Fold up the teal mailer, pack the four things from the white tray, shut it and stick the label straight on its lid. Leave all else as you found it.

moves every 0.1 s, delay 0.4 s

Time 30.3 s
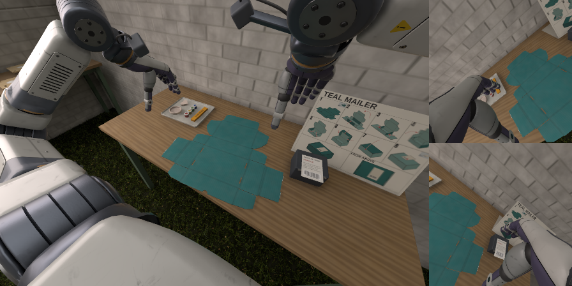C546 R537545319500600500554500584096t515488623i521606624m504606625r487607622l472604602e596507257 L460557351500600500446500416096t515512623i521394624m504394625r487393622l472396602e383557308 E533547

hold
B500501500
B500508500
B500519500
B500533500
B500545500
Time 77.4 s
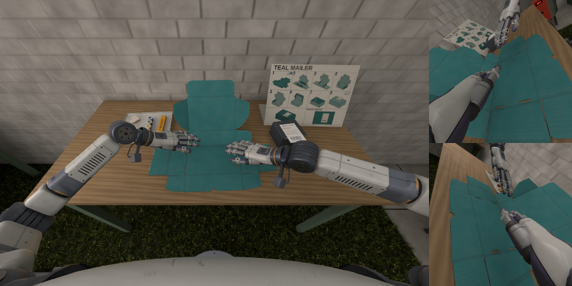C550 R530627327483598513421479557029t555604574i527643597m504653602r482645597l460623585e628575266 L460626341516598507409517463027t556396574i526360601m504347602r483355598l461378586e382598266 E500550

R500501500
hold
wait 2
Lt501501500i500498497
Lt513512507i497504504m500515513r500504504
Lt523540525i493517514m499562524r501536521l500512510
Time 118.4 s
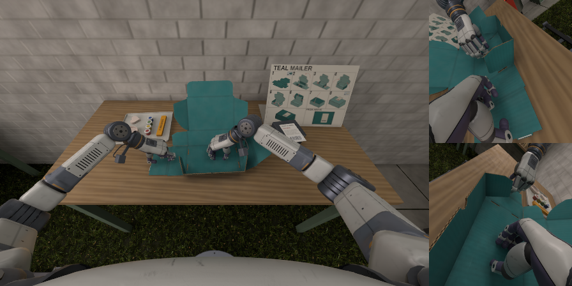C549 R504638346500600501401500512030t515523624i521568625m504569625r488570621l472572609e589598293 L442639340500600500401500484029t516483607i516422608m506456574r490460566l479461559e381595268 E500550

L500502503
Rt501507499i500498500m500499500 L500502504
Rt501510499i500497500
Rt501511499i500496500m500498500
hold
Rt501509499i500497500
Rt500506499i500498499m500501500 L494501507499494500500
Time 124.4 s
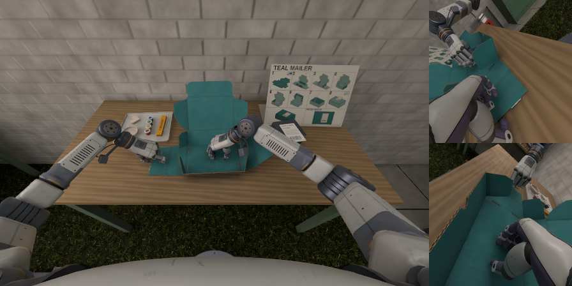C549 R504638346500600501401500512028t514524624i521567625m504568625r488570621l472572609e589598293 L432642342510599508401509514028t516483607i516423607m506456574r490460566l479461559e380594269 E500550

L506502502503500498500
L504501501506499496500
L503501500507499494500
L503500501508499494500t499497499
L503499501510499493500t499497499
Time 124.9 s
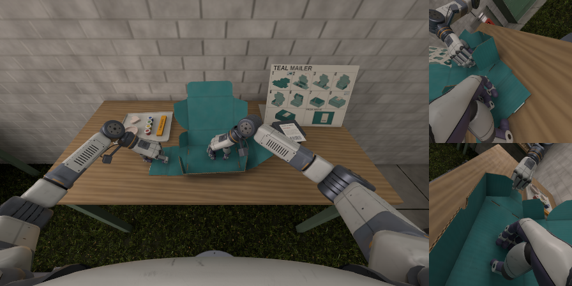C549 R504638346500600501401500512028t514524624i520567625m504568625r488570621l472572609e589598293 L435643342510599508401508514029t516484607i516423607m506456574r490460566l479461559e381595270 E500550

L503498501512497492500
L503498500513496492500t498496498
L504498501513496492500e493502477
L504498502508494494500t498496498
L505499503503492496500t498496498
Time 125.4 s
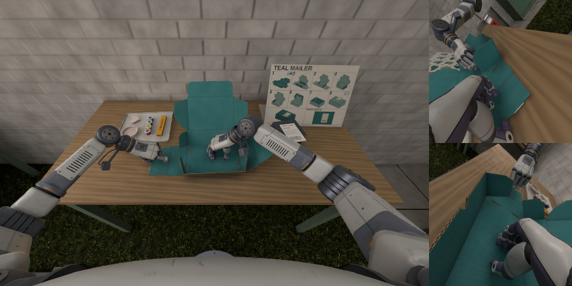C549 R504638346501600501401501512028t514524624i520566625m504568625r488570621l472572609e589598293 L436642343517596522402515513031t517486608i516423607m506456574r490460566l479461559e379596263 E500550

L505500504501491497500t498496498
L505500504500491498500
Ri501501501 L505500504500491498500
L506500505500491498500
L506501505500490498500
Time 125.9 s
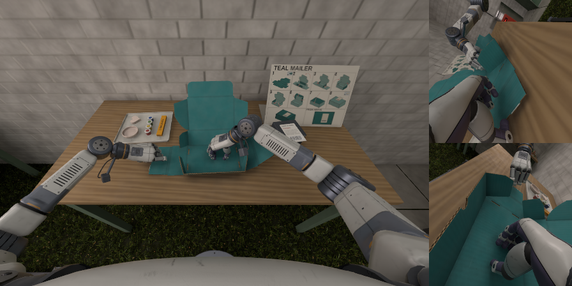C549 R504638346501600501401501512028t514524624i520566625m504568625r488570621l472572609e589598293 L436640343524589539403523506029t516484607i516423607m506456574r490460566l479461559e376597253 E500550

Rt500504499 L506500506500489498500
Ri500502500m500501500 L505500505500489498500
Rt500503500 L505500506500489498500
Rt500505500 L504500506500489499500
Rt501509499i500500501m500499500 L504500506500488499500t500497499
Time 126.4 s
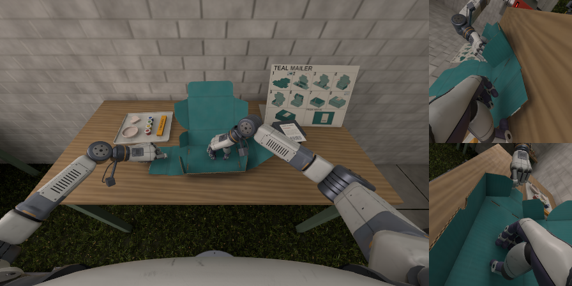C549 R504638346501600501401500512028t515523624i521566625m504568625r488570621l472572609e589598293 L436640345519588543404526491029t516484607i516423607m506456574r490460566l479461559e375597250 E500550

Rt501511499i500499500m500498500 L504501505500488500500
L504501505500488500500
Rt501510499 L503501505500488500500t501497499
Rt501507499i500501500m500501500 L503499506500488499500
Rt501505499 L503496505497493497500t502498499
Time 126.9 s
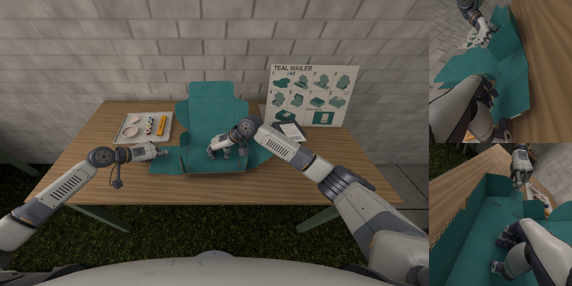C549 R504638346501600501401501512029t515523624i521566625m504569625r488570621l472572609e589598293 L435640347512588546408527472028t515483606i516423607m506456574r490460566l479461559e374596247 E500550

Rt501504500i500502501 L504490504494499496500
L507480504493501499500
Rt501505500 L511474503494501503500t502499499
L509480503496500503500t502499500
Rt501504500
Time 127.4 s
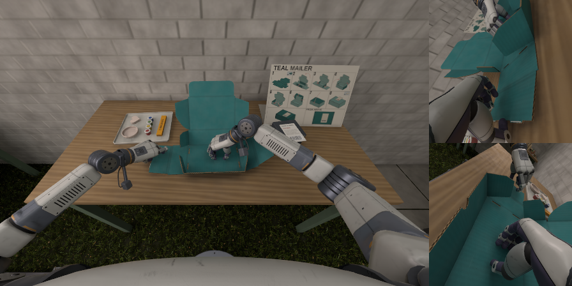C549 R504638346501600501401501512028t514524624i521566624m504568625r488570621l472572609e589598293 L434639348504588546415528455028t514483607i516423607m506456574r490460566l479461559e373596245 E500550

Rt501503500
Rm500501501 Lt502500500
Ri500503501
Rt501502500 L508492502497501500500
L518476503492503501500
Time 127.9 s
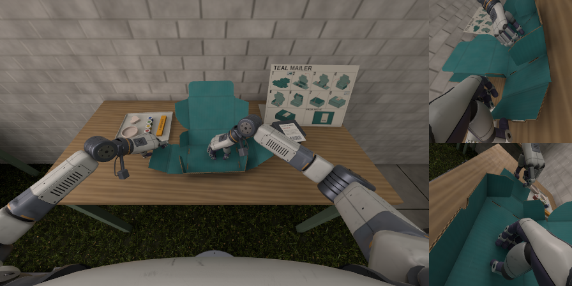C549 R504638346501600501401500512028t514523624i521565625m504568625r488570621l472572609e589598293 L437630348503592539414522454028t516483607i516423607m506456574r490460566l479461559e372594251 E500550

Rm500501500 L528465504489504500500
L535463504488506499500t501499499
Ri500504500 L539468504488507497500
L542473505488507494500
L546479505490506494500
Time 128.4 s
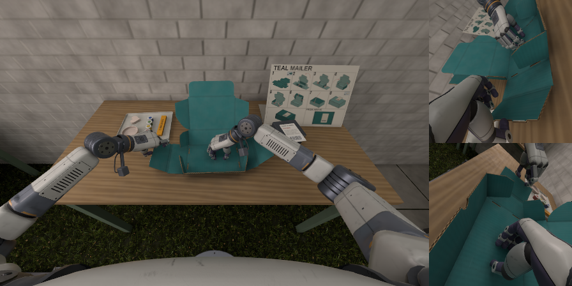C549 R504638346501600501401500512028t514523624i521565625m504568625r488570621l472572609e589598293 L439626349503594535413520455028t516483607i516423607m506456574r490460566l479461559e374593254 E500550

Rt501505500i500501501 L549485505493506496500
Rt501508499i500499500m500499500 L550493504496505498500t500501500
Rt501510499i500498500 L548500504
Rt501509499i500499500 L543506504t499501500
Rt501508499i500499500 L537511504
